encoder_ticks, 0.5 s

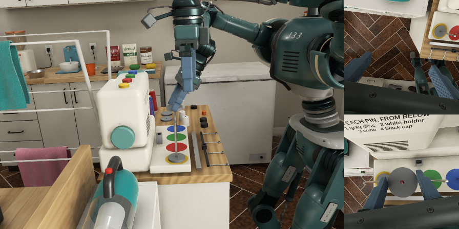R joints 114 7 -111 96 -99 68 89, 510 33 186, 50 2 -86, 4 -100 0, 55. L joints 133 43 -121 78 -61 97 -167, 501 306 328, 0 0 -100, -25 -97 0, 110. Torso joints 440. Base. Camera 618 960 480, -10 -94 -33, -99 13 -5
3341,2133,786,3135,921,2819,3062,55,3560,2539,668,2931,1354,3155,149,110,440,0,0,2048

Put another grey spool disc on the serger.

3293,2119,753,3133,869,2793,3098,50,3560,2538,668,2931,1354,3155,149,110,440,0,0,2048
